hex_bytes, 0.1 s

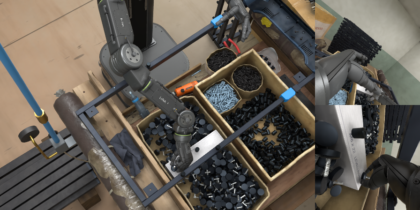R 116 1505 380, -53 71 -46, 66 0 -75, 11, tips 13 23 104, 12 57 105, 5 37 57, -8 33 51, -18 33 46. L 287 1170 770, -54 16 -83, -83 2 55, 81, tips 13 10 103, 18 -89 104, 3 -89 105, -11 -90 102, -24 -88 86. Camera 1590, 3 92 39, 100 -3 0

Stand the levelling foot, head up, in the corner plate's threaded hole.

7C77F67BC7F881A808FFF800800800800800800800800800800800800800800800800800800800800800000800800800800800800800800800800800800800800800
